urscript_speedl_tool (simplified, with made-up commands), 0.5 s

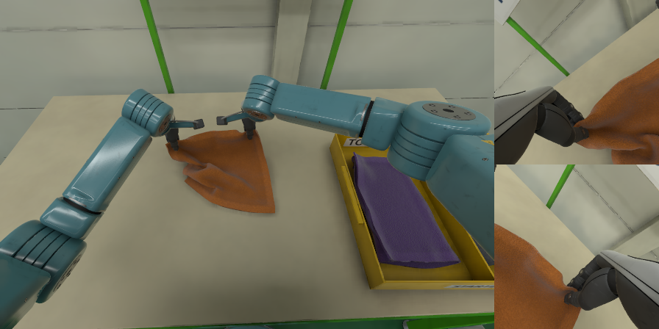R 6 477 494, 0 100 2, -9 -2 100, 1, tips 15 34 126, 22 50 125, 4 49 126. L -199 477 450, 0 100 2, 31 2 -95, 2, tips 15 -35 125, 22 -52 126, 4 -51 125. Base. Head -5 52. Camera 555, 0 79 62, 100 0 0

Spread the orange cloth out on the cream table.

right: speedl(in_tool([-0.013, 0.073, -0.198, -0.17, 0.00, 0.02]), a=5)
right: rq_move(255)
right: set_thumb([0.000, 0.000, 0.000])
right: set_index([0.000, 0.000, 0.000])
right: set_middle([0.000, 0.000, 0.000])
left: speedl(in_tool([0.021, -0.094, -0.197, 0.18, 0.01, 0.25]), a=5)
left: rq_move(255)
left: set_thumb([0.000, 0.000, 0.000])
left: set_index([0.000, 0.000, 0.000])
left: set_middle([0.000, 0.000, 0.000])
set_base([0.000, 0.000, 0.000])
set_head([0.00, 0.00])
